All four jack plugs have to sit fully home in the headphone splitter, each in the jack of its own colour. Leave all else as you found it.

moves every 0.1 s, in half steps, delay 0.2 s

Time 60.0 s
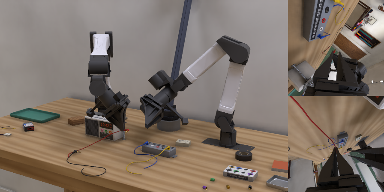C514 R482640673565575490536481591003 L501637677430542442493415448017

L477502511472530488500
L476506510471530487500
L473510506471530487500
L471512503474528487500
L472512495481522490500
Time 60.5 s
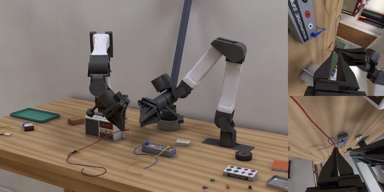C514 R482640673565575490536481591003 L496636679422536449477407471017

L472510488487514494500
L477506488492508498500
L478500490496504500500
hold
L489496497
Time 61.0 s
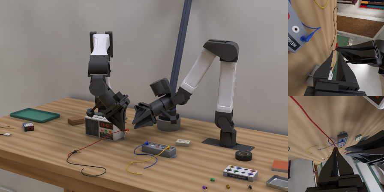C514 R482640673565575490536481591003 L489637677417534456469406487017

hold
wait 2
L482500489498502504500
L473504481
L473504477497502502500
L476502482498502504500
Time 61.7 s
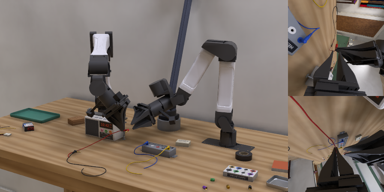C514 R482640673565575490536481591003 L487638676416533456470406488017

L479500484498500504500
L482500489
hold
hold
hold
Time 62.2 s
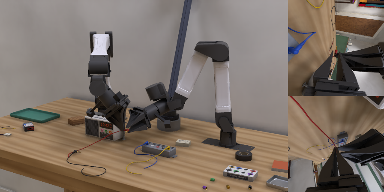C514 R482640673565575490536481591003 L484639672416531456470405489017

hold
hold
L493498500501502502483
hold
L495498499
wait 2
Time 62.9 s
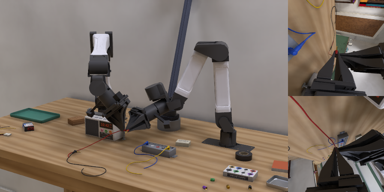C514 R482640673566575490536481591003 L484639672416532456470405489007

hold
R505502497501500497512
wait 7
R484486500500502500500 L505496497502496503500
R459472501502506503500 L518496494507492505500
R433468497503514510500 L527494491516482507500
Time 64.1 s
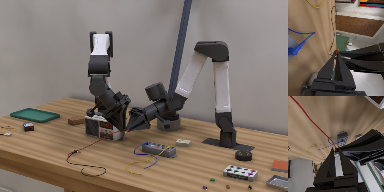C514 R481639673566575490536481591015 L484639672416532456470405489007

R413474490506524518507 L532494491524476509500
R412492488508530521500 L530494492528472512500
R420510489510532522500 L523490496529472513500
R427524489512532521500 L519486496527472514500
R427530487513534522500 L517486497528470516500
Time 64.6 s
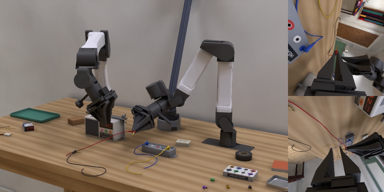C514 R465635672555582484552482583022 L490640670422535448478407469007

R426530485511534523500 L517488497527470514500
R427528482510534522500 L517488497527472514500
R427528482509534523500 L518488499527472514500
R427530482509532523500 L516488500527470514500
R426530485510532522500 L515490498527470514500
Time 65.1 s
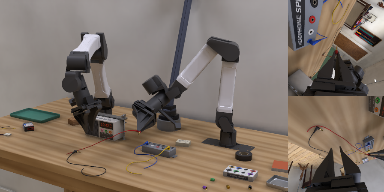C514 R446642670531593480578487562022 L495640669433542439499417444007

R427532482510534522500 L515490498527470514500
R433534484509532520500 L518490494527470514500
R443536485507526517500 L517488493527468514500
R454534488505520513500 L518490494527470514500
R464532491503516510500 L515490498529470513500
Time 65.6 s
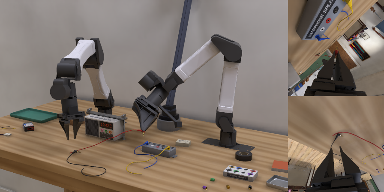C514 R431649667511598483592497540022 L500640669444551435522433429007

R477532497503510505500 L515492498529472513500
R487530501504506502500 L513492499529472513500
R493528504 L515494498529472513500
R496526505 L515494498529470513500
R497522506 L513494499530470515500
